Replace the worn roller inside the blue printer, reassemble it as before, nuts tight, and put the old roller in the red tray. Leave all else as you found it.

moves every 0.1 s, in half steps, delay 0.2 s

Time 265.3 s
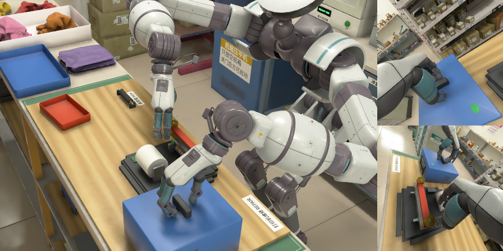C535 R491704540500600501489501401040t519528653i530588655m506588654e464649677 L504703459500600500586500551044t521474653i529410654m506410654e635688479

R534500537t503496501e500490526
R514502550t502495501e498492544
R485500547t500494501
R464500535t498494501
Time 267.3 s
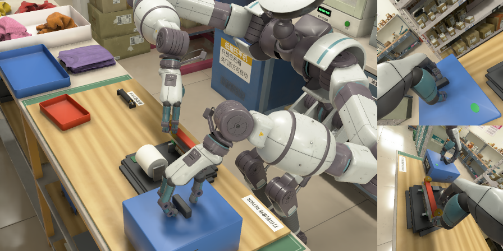C535 R495703548500600500489500401043t525524654i530588655m506588654e464648684 L504703459499600500586501551044t521474653i529410654m506410654e635688479

R516500454t499504500e506490454
R537500466t501505500
R549498490t503503500
R550500514
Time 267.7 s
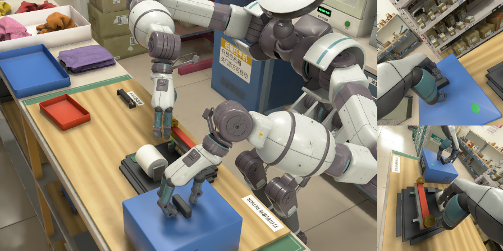C535 R490703541500600500489500401043t519524654i530588655m506588654e464649677 L504703459500600500586500551044t521474653i529410654m506410654e635688479

R536500539t504496500
R513500551t502494500e497496546
R484500549t500493500e496498553
R469502539t498495500
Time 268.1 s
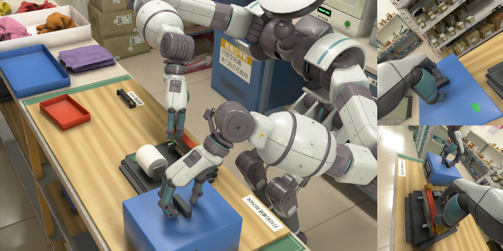C535 R500703541500600500489500401035t523533653i530588655m506588654e464647676 L504703459499600500586501552044t521474653i529410654m506410654e635688479

R475500528
R493498522t497500500
R502496514t498502500
hold
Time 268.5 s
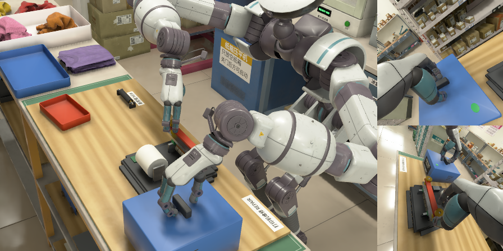C535 R496703550500600500489500401042t523525653i530588655m506588654e464648685 L504703459499600500586501551044t521474653i529410654m506410654e635688479

Rt500502500
hold
hold
hold
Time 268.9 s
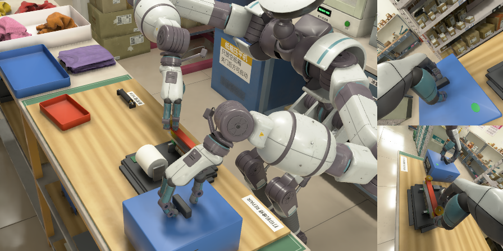C535 R496703551500600500489500401040t521527653i530588655m506588654e464648687 L504703459499600500586501551044t521474653i529410654m506410654e635688479

Rt500503500i500495499m500497500
R500502500t500504500i500494499m500496500
Ri500494500
Rt500503500i500496500m500496500
Rt500503500i500496500m500496500
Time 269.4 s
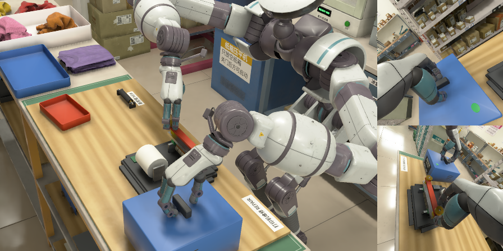C535 R496703551500600500489500401035t522530653i530584654m506586654e464648687 L504703459499600500586501551044t521474653i529410654m506410654e635688479

Rt500503500i500495500m500496500
Rt500503500i499500500m500496500
Rt500504500i500501500m500496500
Rm500496500
